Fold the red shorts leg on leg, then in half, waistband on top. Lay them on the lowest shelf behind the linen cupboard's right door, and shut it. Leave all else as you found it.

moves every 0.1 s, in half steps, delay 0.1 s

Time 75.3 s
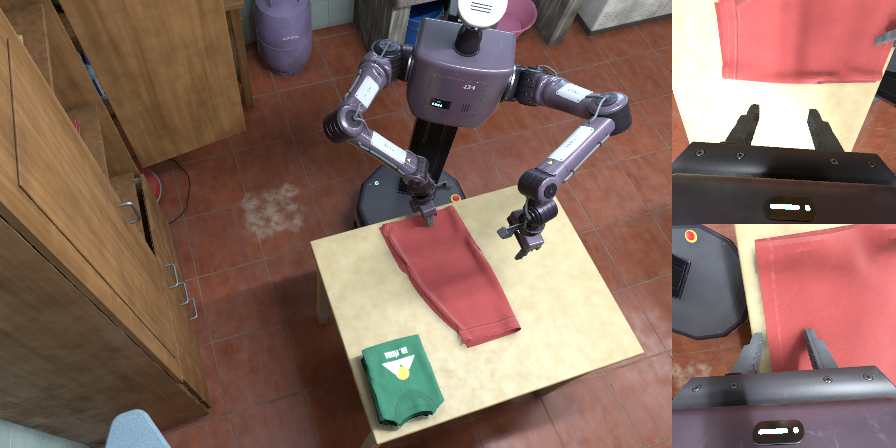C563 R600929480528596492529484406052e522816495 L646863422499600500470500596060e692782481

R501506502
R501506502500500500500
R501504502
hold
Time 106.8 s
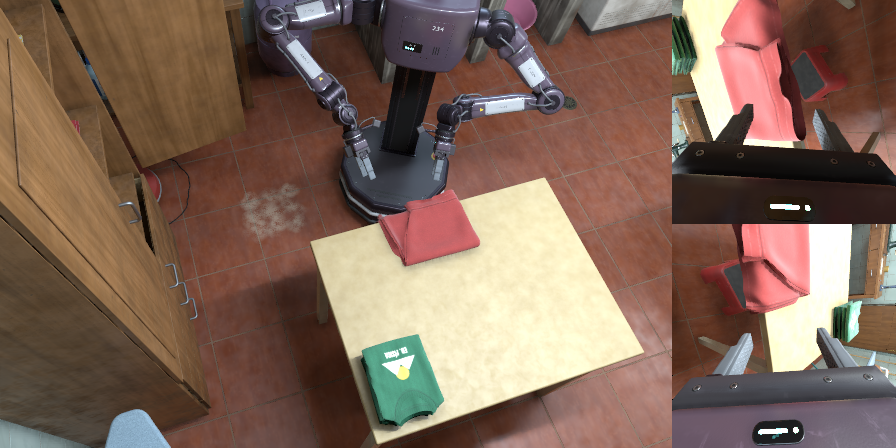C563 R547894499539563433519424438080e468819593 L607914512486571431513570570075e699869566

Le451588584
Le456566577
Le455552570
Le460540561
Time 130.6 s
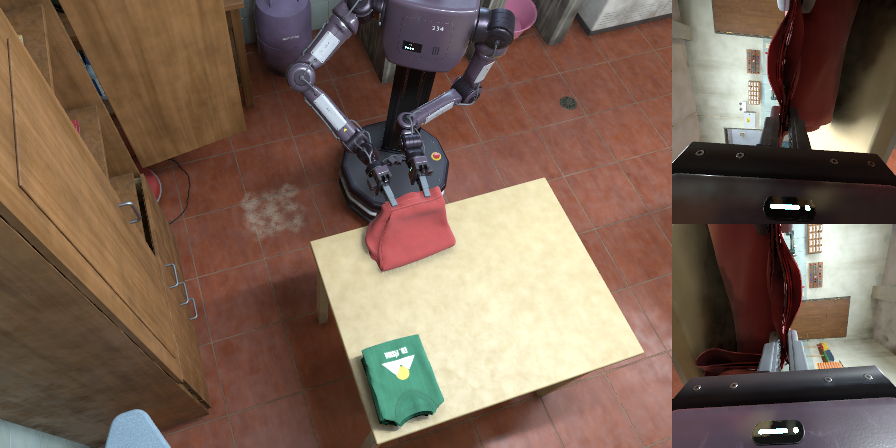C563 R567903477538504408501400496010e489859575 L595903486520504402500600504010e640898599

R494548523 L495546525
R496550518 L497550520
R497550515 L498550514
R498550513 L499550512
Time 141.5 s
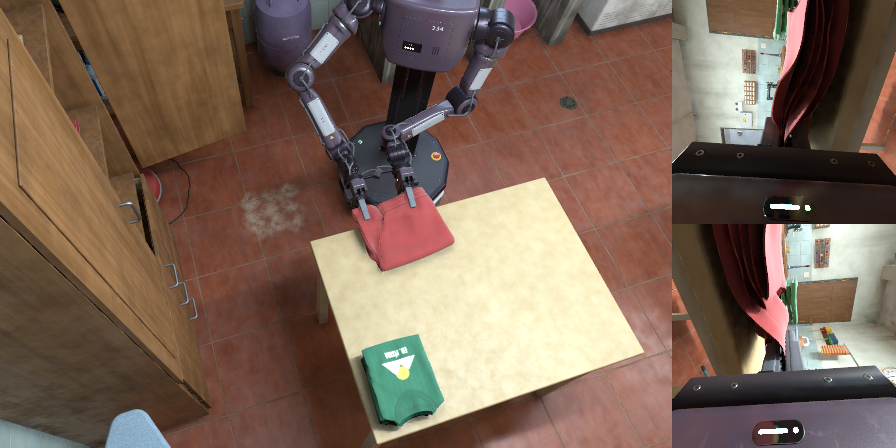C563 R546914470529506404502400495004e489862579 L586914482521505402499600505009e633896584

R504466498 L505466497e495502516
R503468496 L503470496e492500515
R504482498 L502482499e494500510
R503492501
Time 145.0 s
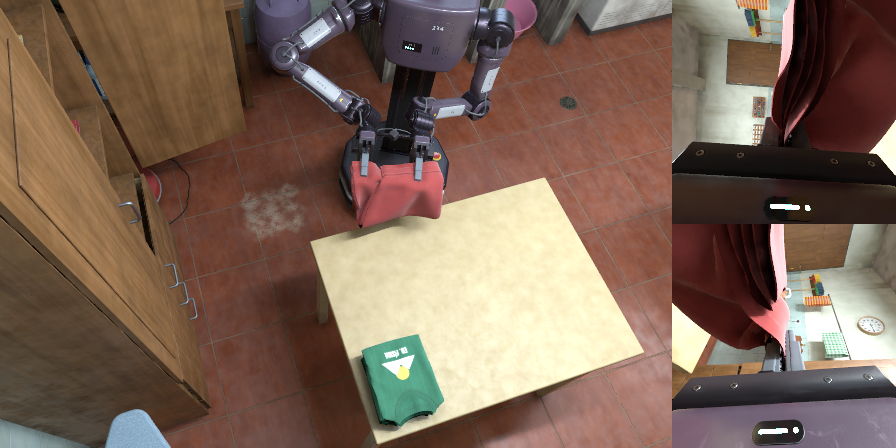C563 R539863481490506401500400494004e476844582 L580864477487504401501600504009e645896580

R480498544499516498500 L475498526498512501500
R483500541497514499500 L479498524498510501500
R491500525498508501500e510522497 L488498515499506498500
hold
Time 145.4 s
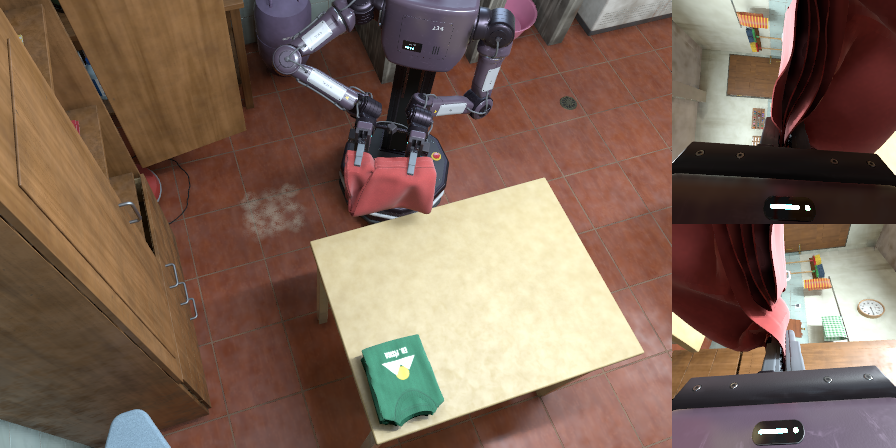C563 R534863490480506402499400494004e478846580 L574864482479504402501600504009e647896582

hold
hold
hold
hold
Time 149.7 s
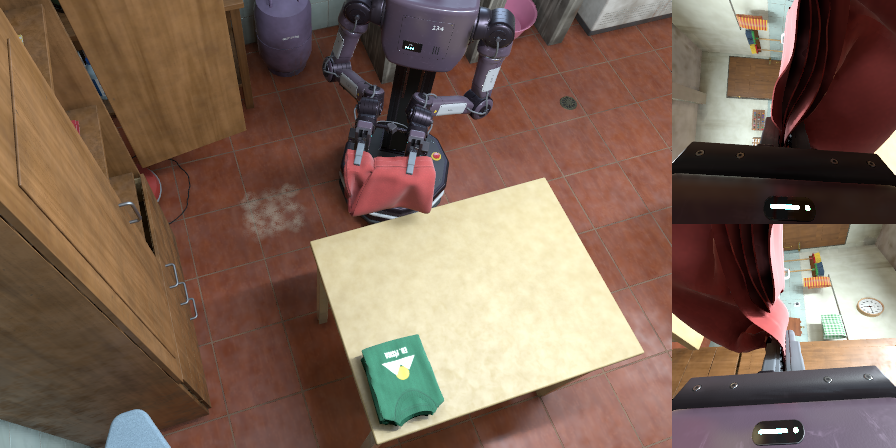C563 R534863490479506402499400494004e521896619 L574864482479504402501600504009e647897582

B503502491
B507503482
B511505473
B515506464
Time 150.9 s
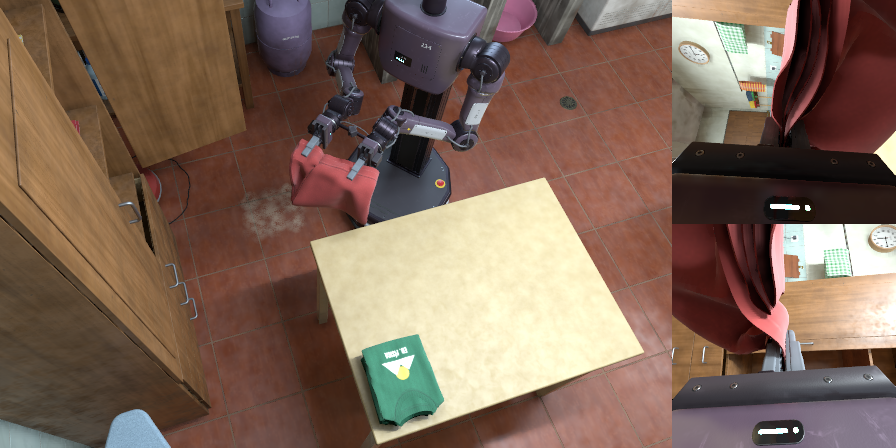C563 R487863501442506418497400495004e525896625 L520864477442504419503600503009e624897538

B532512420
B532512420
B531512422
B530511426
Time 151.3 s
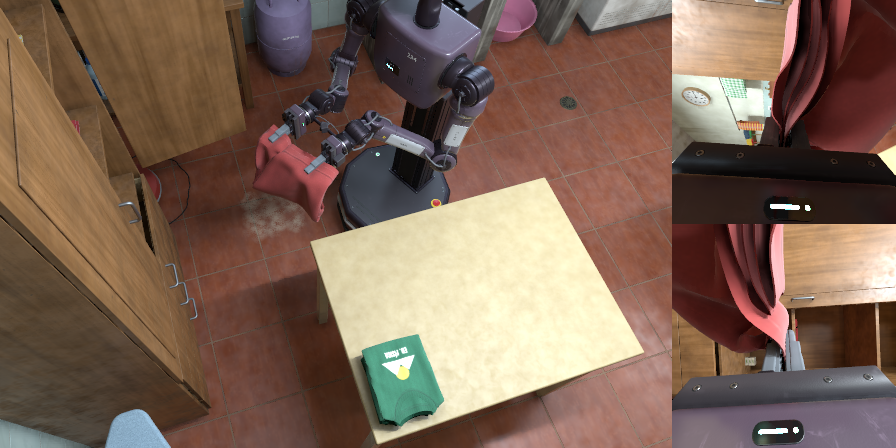C563 R464863514426506433496400496004e528896627 L492864484426504433504600503009e609897523

B529511429
B527511433
B525510439
B522508446
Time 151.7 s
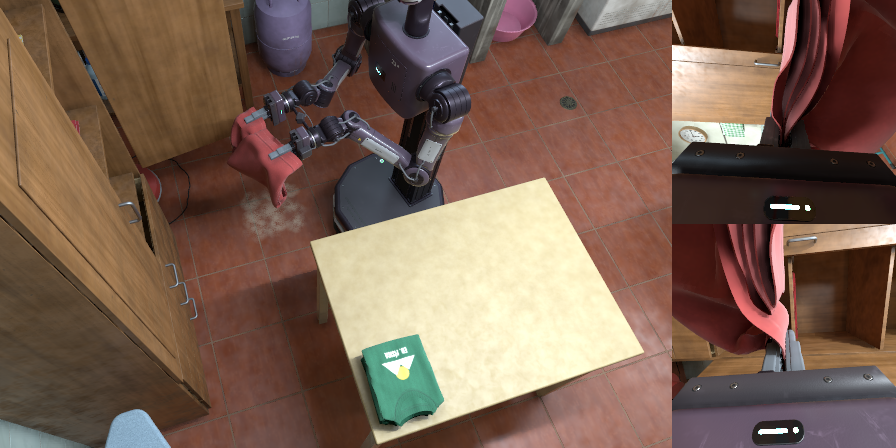C563 R444864532413506451495400497004e531896628 L464864497413504451504600502009e587897509

B519507454
B515506462
B511505470
B508504479
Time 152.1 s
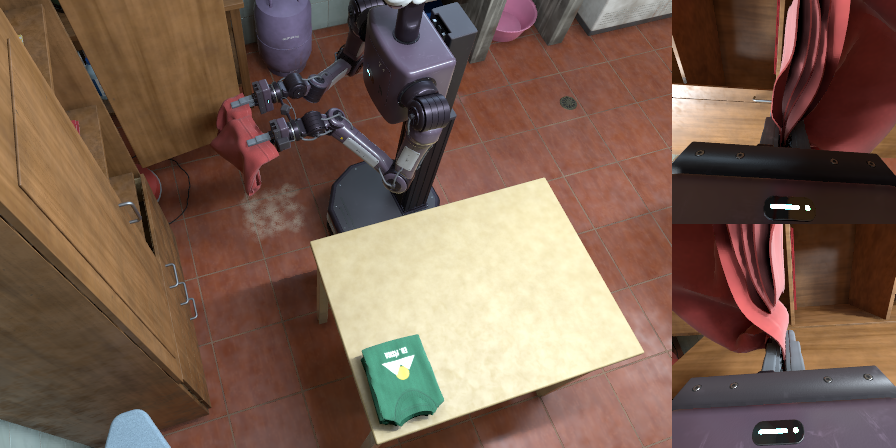C563 R432864548407506465495400498004e534896629 L447864510406504465504600501009e569897502

B505502489
B503501497
B508500500
B517500501
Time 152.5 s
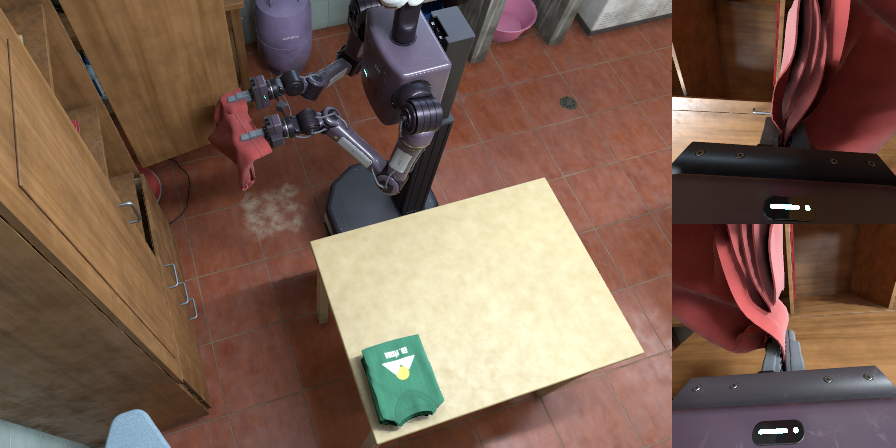C563 R430863551406506468495400498004e534896629 L444864512405504468504600501009e567897501

B527501500
B535501500
B542501500
B547501501
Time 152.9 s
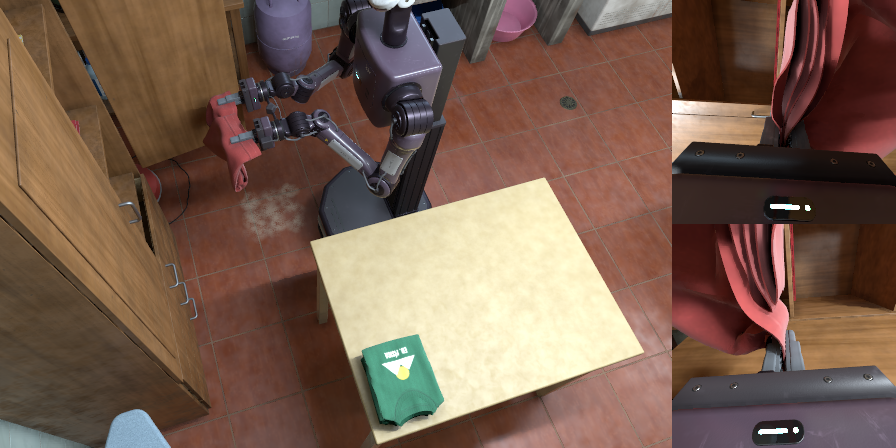C563 R420863547406506468495400498004e524896625 L434864508405504468504600501009e556897497

B550501500
B552501500
B552501500
B549501501
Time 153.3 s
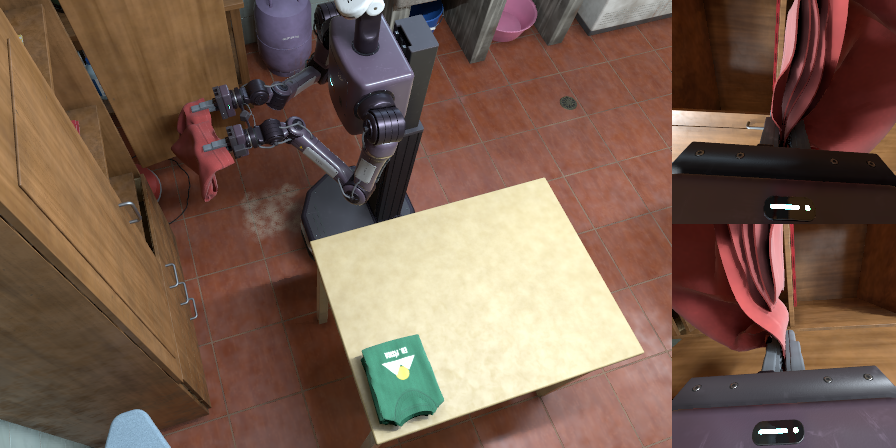C563 R397863538406506468495400498004e498896615 L410864500405504468504600501009e531897487

B544501500
B538501500
B531501500
B523501500
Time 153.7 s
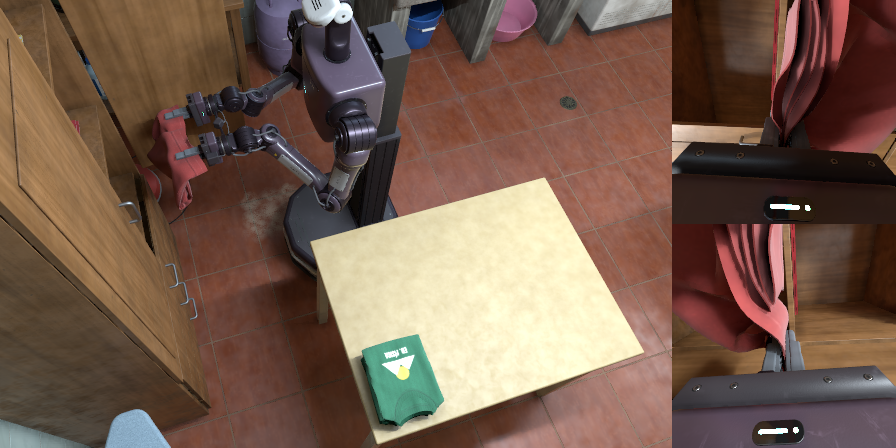C563 R380864532406506468495400498004e485896610 L394864493405505468504600501009e518897483

B514500500
hold
hold
hold
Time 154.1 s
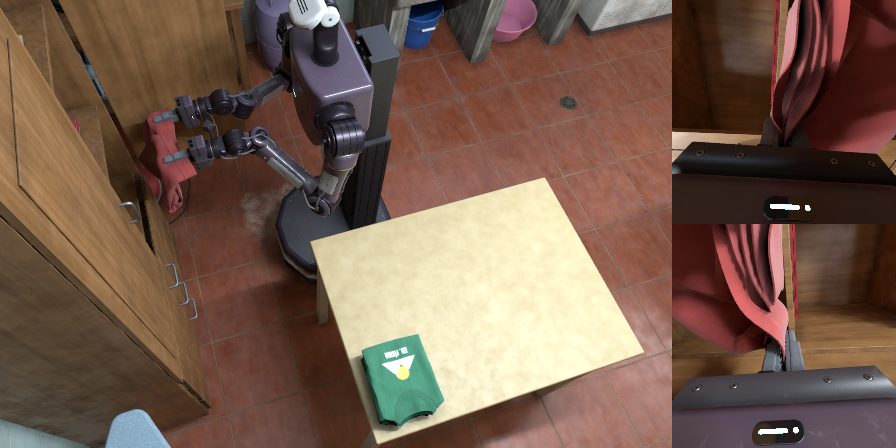C563 R374864529406506467495400498004e478896608 L388864491405505468504600501009e511897480

hold
hold
hold
hold
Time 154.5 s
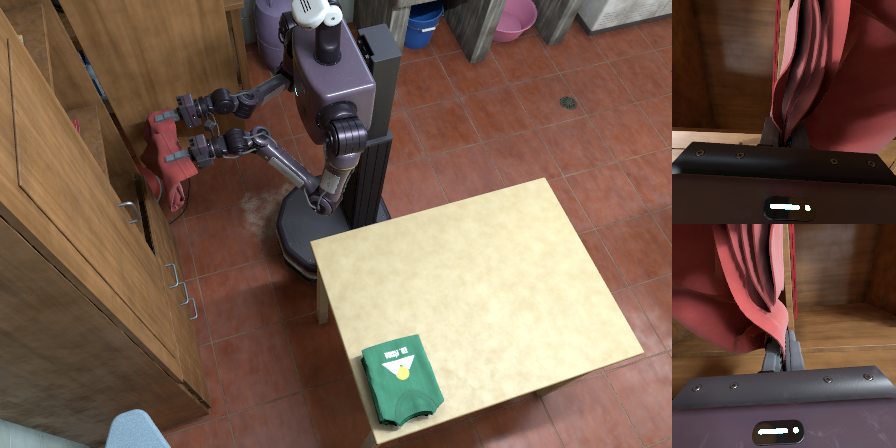C563 R375863530406506467495400498004e478896608 L388864491405504468504600501009e511897480

hold
hold
hold
hold
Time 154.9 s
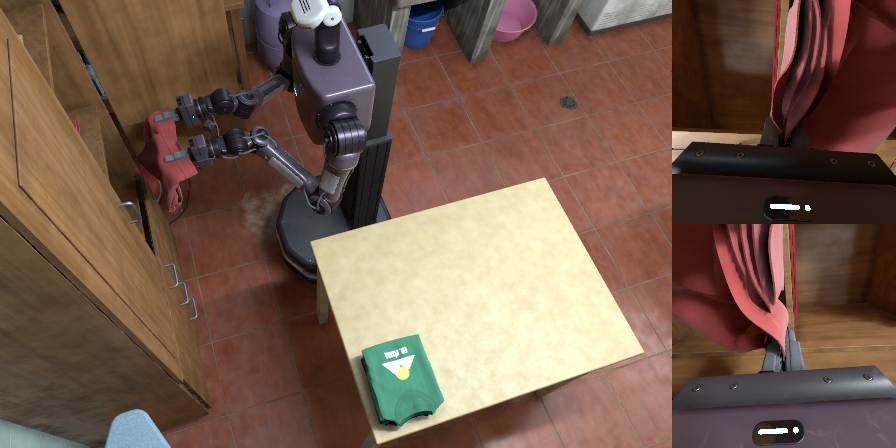C563 R375863530406506467495400498004e478896608 L388864491405504468504600501009e511897480

hold
hold
hold
hold
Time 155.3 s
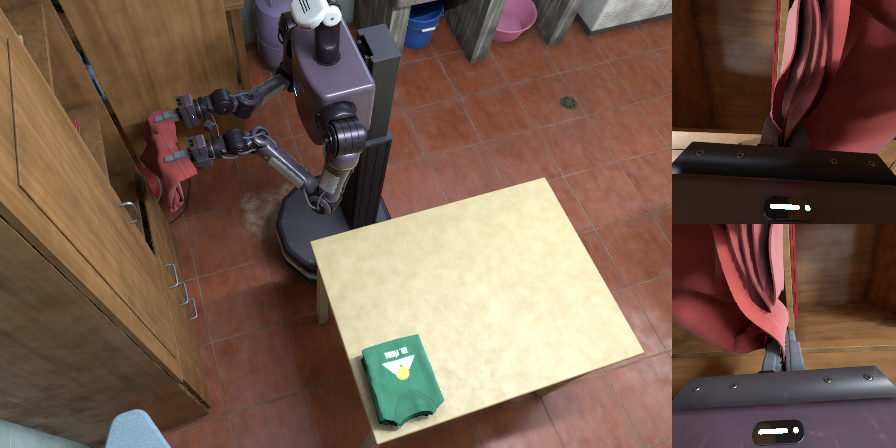C563 R374863530406506467495400498004e478896608 L388864491405504468504600501009e511897480

hold
hold
Re503502494
Re518506479
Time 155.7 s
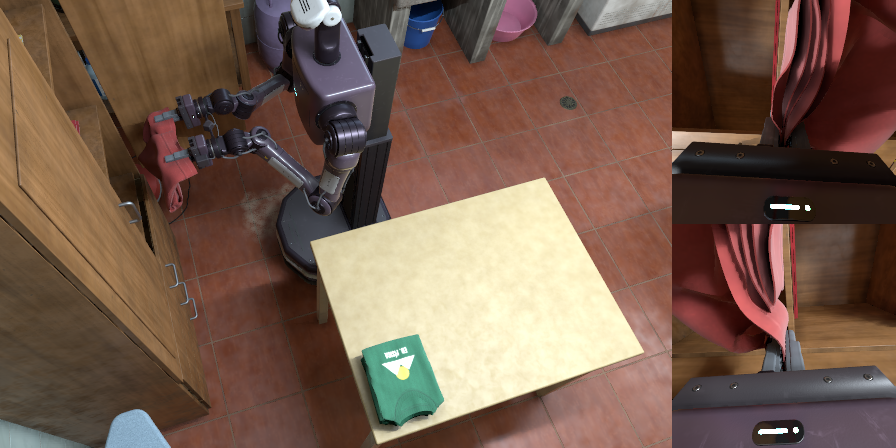C563 R374863530406506467495400498004e478896608 L388864491405504468504600501009e511897480

Re533508467
Re531506468
hold
hold
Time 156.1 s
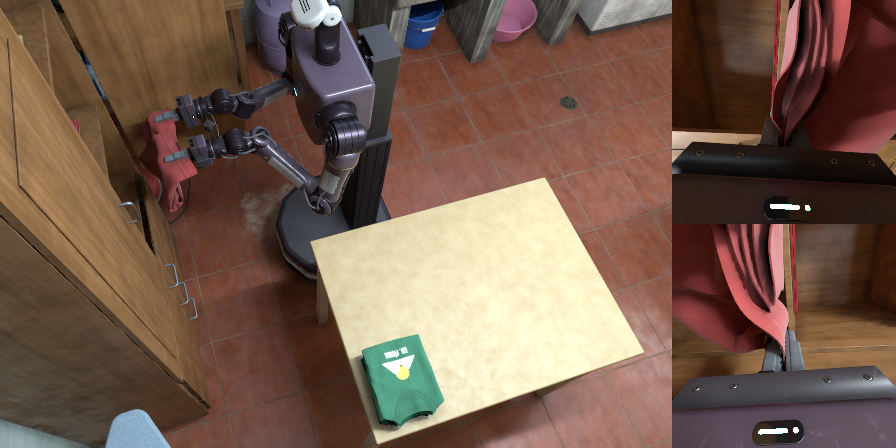C563 R374863530406506467495400498004e484898603 L388864491405504468504600501009e511897480

hold
hold
hold
hold
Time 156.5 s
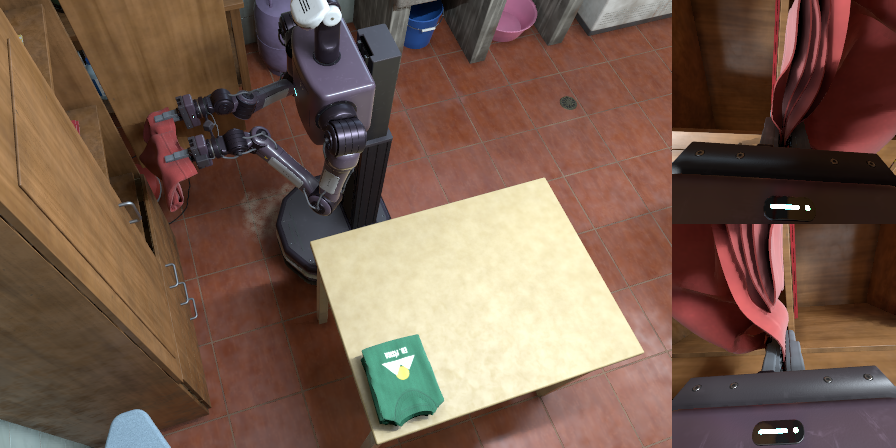C563 R374863530406506467495400498004e485898602 L388864491405504468504600501009e511897480

R489506492501500497500 L488506495501500497500
R475516486502500495500 L472516490502500495500
R464520483502500495500 L461522486502500495500
R463524481501500493500 L458522484502502495500
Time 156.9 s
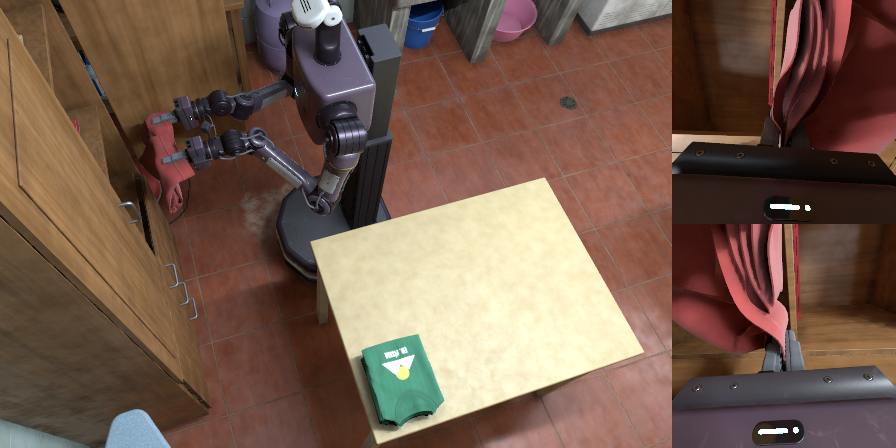C563 R372865528406508468493400497004e482898600 L385866490405507468506600502009e509896480

R462524479503502492500 L458522484503502492500
R461524477503502492500 L458524484503500492500
R459524478503500492500 L456526485503500492500
R458526479503500492500 L455526483503502492500
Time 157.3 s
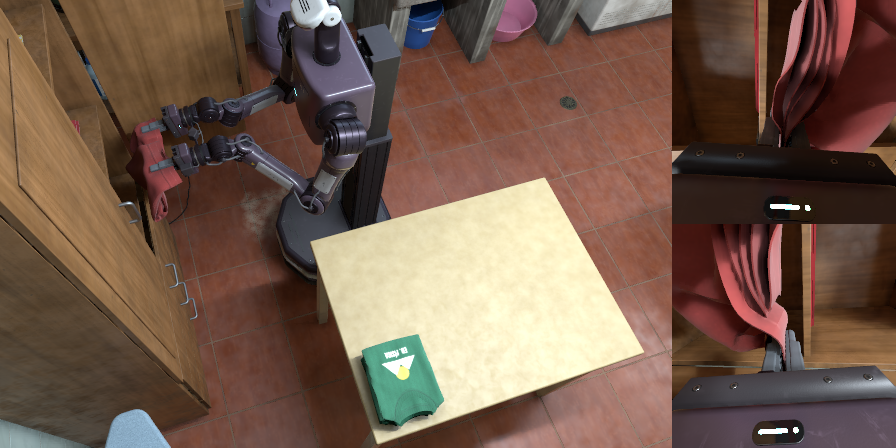C563 R362871524406514469487401496004e476897595 L375871486406512468512599504009e503895480

R460526480503500492500 L458524484503502492500
R465524480503500492500 L460522485503502492500
R468518483501500493500 L464518487502500495500
R472516485502500495500 L471516488502500495500
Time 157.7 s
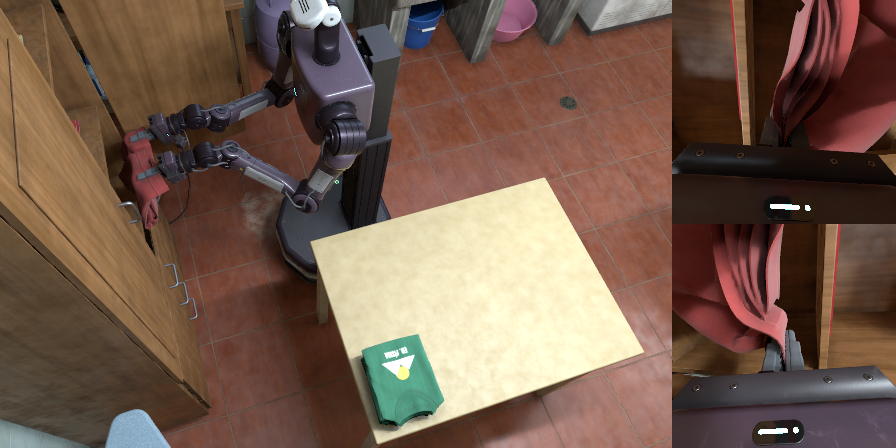C563 R353877519407520469481402494004e469896589 L364877483407519470518598506009e497893480

R485508492e488494481 L486508494
L497500499
hold
hold
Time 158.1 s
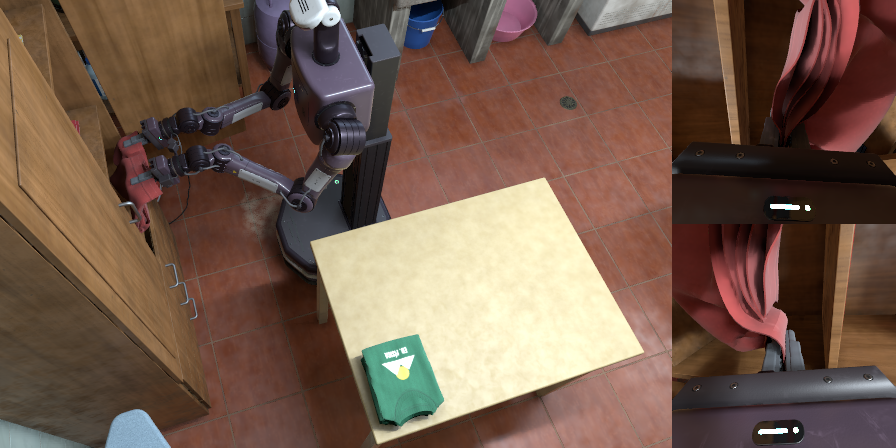C563 R348880517408523469479403493004e466895586 L360880481407521470520598506009e494891480

hold
hold
R500500500
L501496502
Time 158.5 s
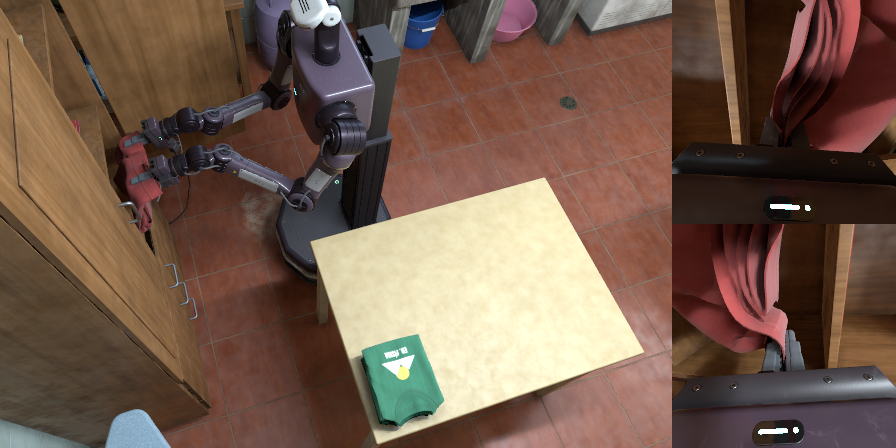C563 R348880517408523469479403493004e466895586 L360880481407521470520598506009e494891480

hold
hold
hold
hold
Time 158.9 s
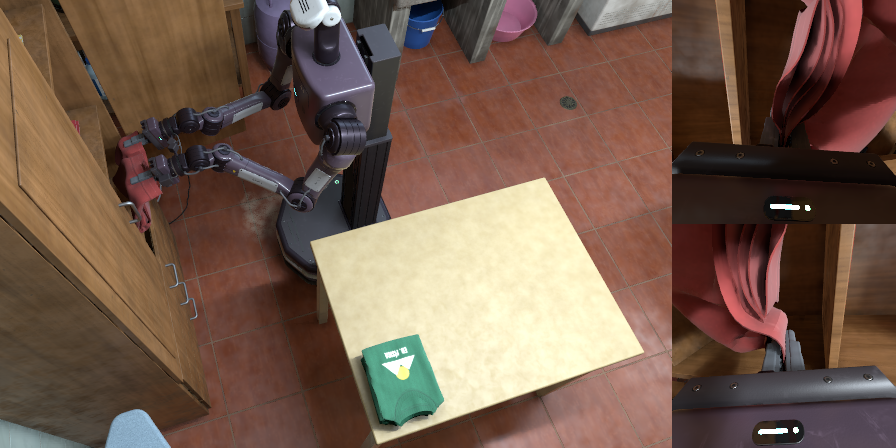C563 R348880517408523469479403493004e466895586 L360880481407521470520598506009e494891480

hold
hold
hold
hold
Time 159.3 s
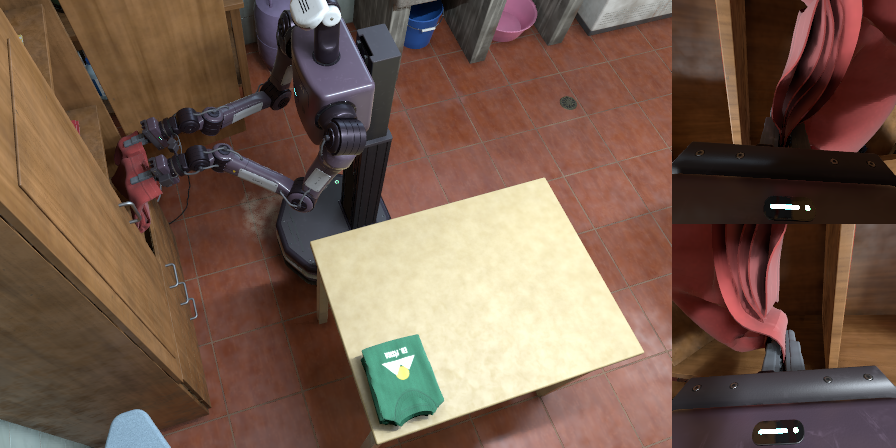C563 R348880517408523469479403493004e466895586 L360880481407521470520598506009e494891480

hold
hold
hold
hold
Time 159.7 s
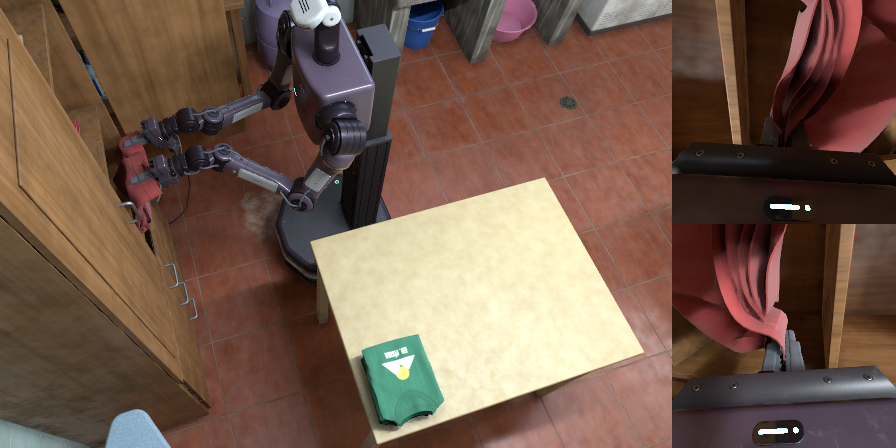C563 R348880517408523469479403493004e466895586 L360880481407521470520598506009e494891480

R503500501 L503500501
R503510501e496512497 L503510501e496512502
R503524501e495528496 L503524501e496528502
R503538501e496538497 L502538499e496538502
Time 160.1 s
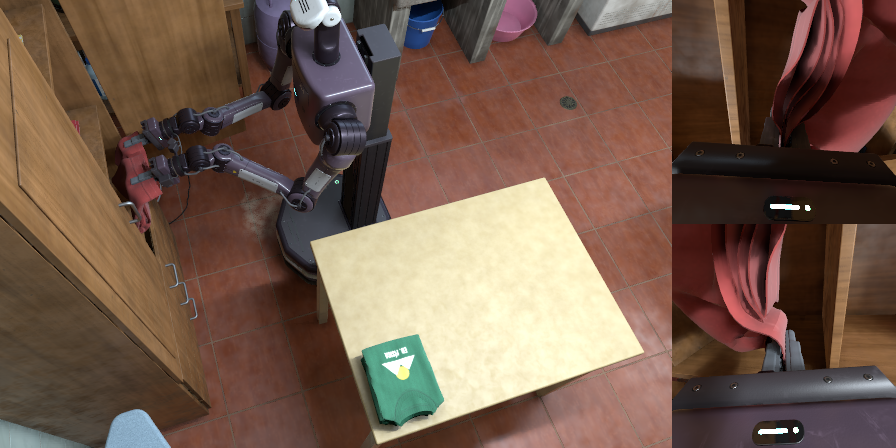C563 R348881517408523469479403493004e466896586 L360881481407521470520598506009e494892481

R502548499e497540499 L502548499e498540501
R503548501e499540498 L503548501e500540500
R503538501e496538497 L503540501e497538499
R503536501e495538496 L503536501e496538500
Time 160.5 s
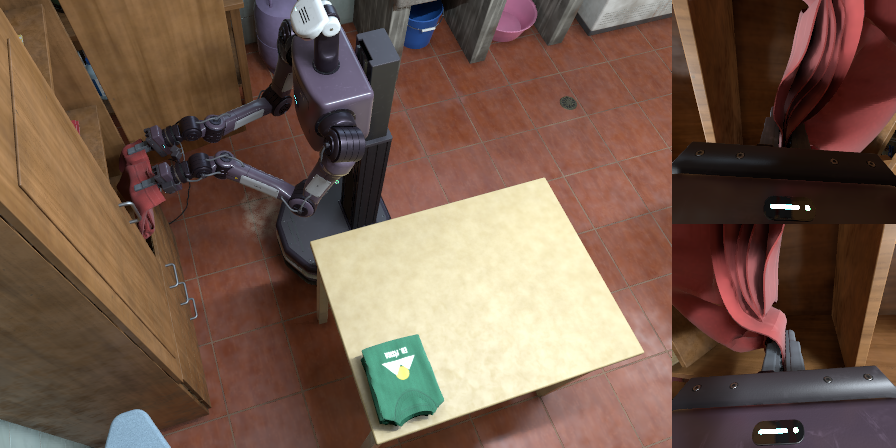C563 R348892517407523469479403493004e467905586 L360891481407521470520598506009e495901481

R503538501e495538496 L503536501e496538500
R503536501e495538496 L502534499e496538500
R502534499e495538496 L502534499e496538500
R502530499e494538497 L503530501e496538500
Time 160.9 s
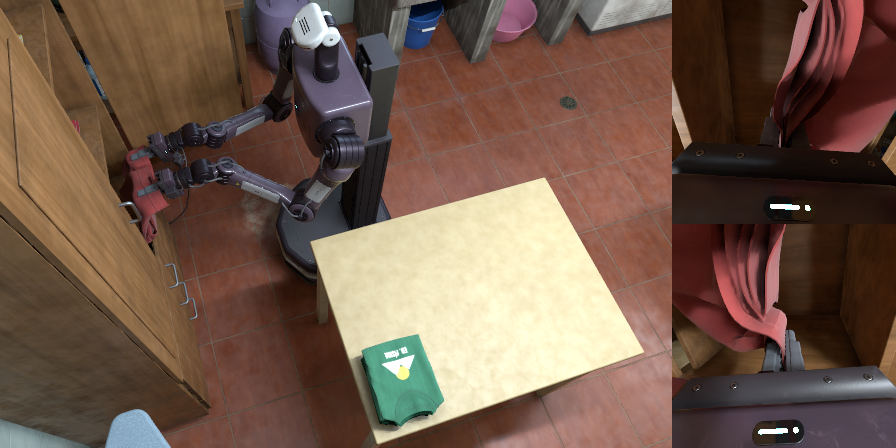C563 R348900517408523469479403493004e467913586 L360900481407521470520598506009e494910481

R503518501e493530495 L503518501e494530501
hold
hold
hold
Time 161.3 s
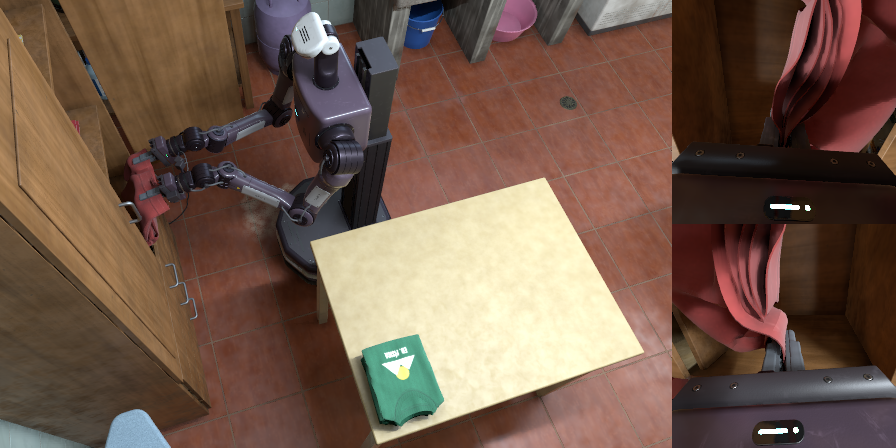C563 R348905517407523469479403493004e466920586 L360905481407521470520598506009e494916481

hold
hold
hold
hold
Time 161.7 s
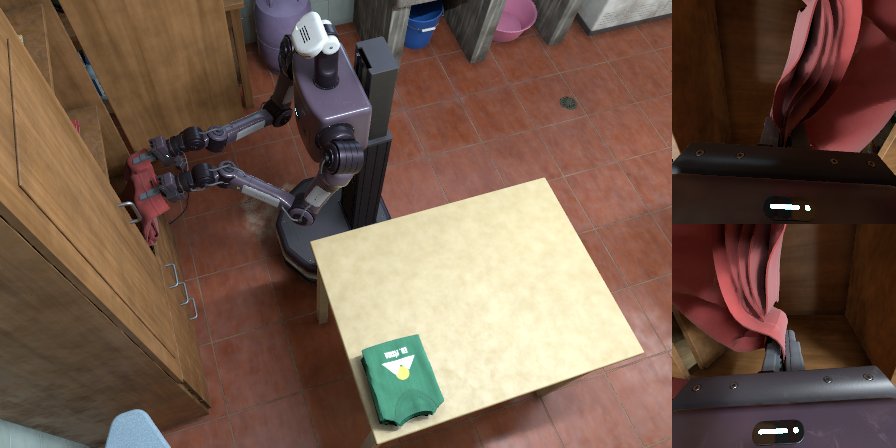C563 R348905517408523469479403493004e466920586 L360905481407521470520598506009e494916481

L503498501
B503500500
B511500500
B524501500
B534501500
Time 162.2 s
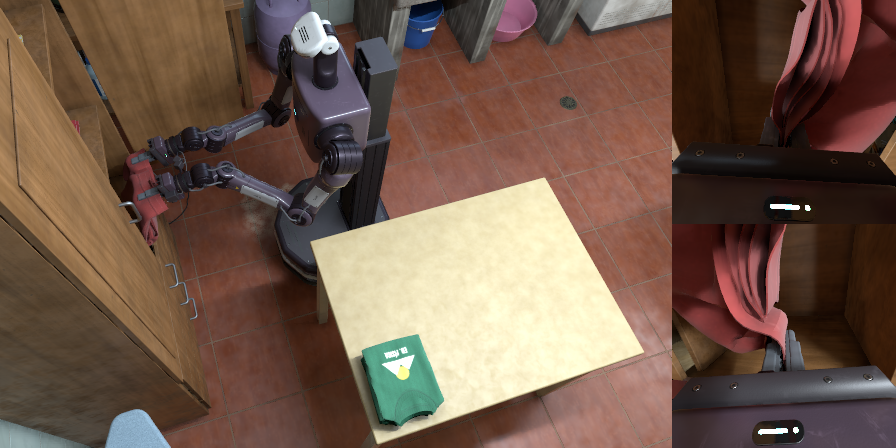C563 R344904516407522469479402493004e462920584 L356904480407521470520598506009e489916479

B539501500
B537501500
R508494503500500500500 B531500499
B519500499
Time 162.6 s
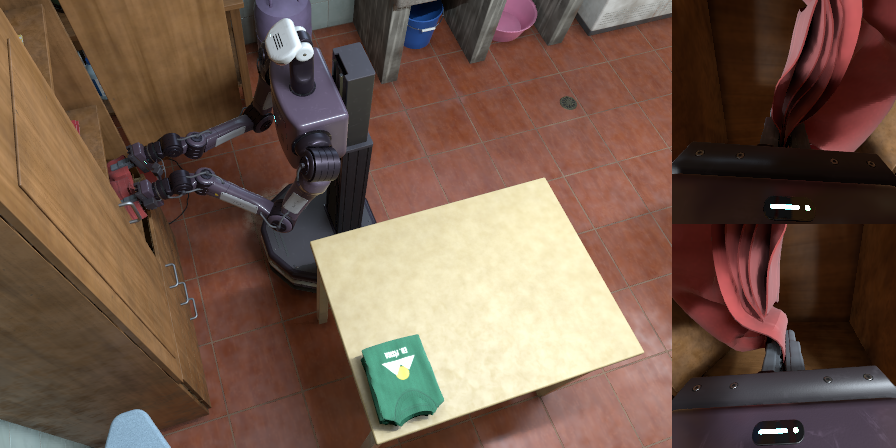C563 R329905510408523469478403493004e450920580 L341905474407522470521598507009e477916474

hold
hold
hold
hold
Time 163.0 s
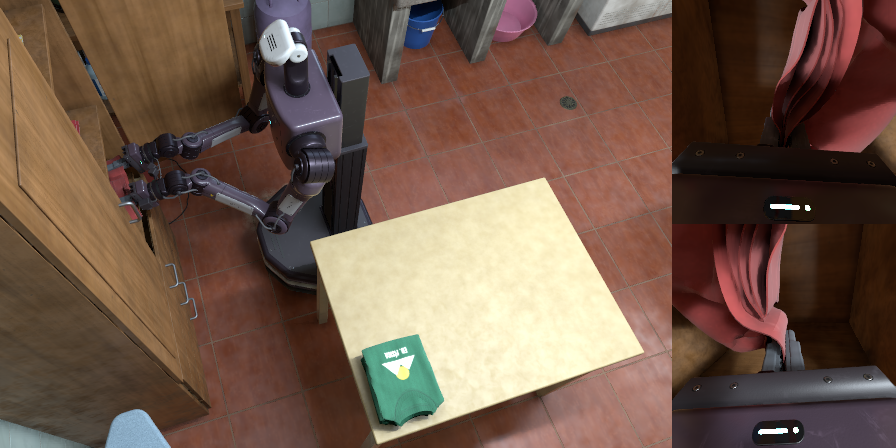C563 R328904510407523470479403493004e445920578 L339904474407521470520598506009e473916473

hold
R497500499
hold
hold
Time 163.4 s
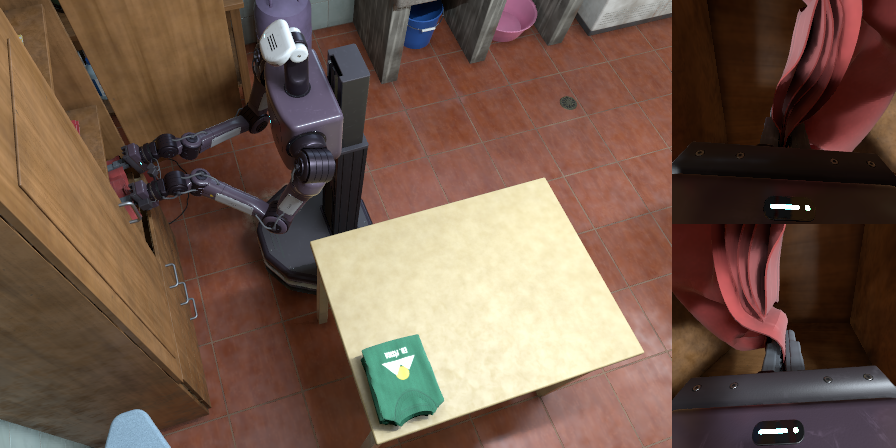C563 R327905509408523470478403493004e445920578 L338905474407521470520598506009e473916473

hold
hold
hold
hold
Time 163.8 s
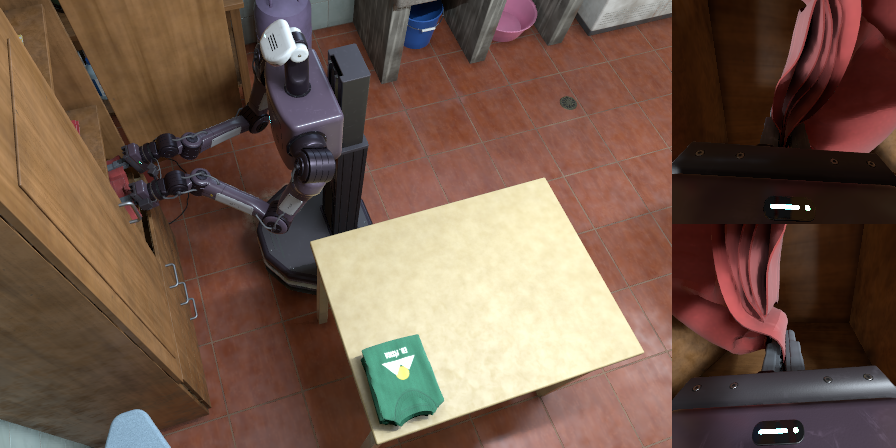C563 R327905509408523470478403493004e445920578 L339905474407521470520598506009e473916473

hold
hold
hold
hold
